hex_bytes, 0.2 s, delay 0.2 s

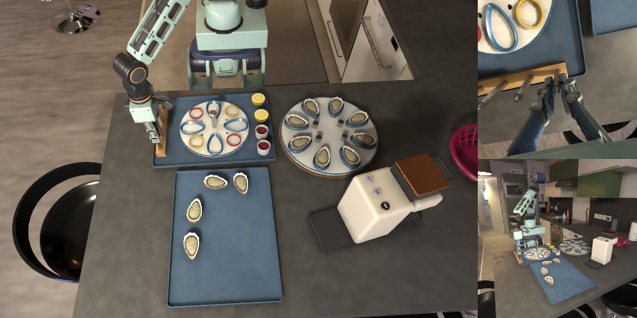R -279 871 649, 0 100 0, 10 0 -99, 11. Base. Camera 973, -1 84 54, 100 1 0

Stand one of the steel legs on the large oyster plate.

8018007AE800800800FFF800800800
